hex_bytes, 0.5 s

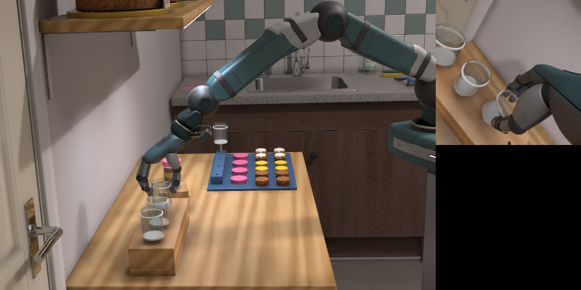R -155 509 1483, 0 100 0, -99 0 -17, 41, tips 15 19 124, 21 75 126, 4 74 125. Base. Camera 643, -1 26 96, 100 3 0

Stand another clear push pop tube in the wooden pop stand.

8037F388C80080080080E7FF75D8107FD87E8057FD869806800800800
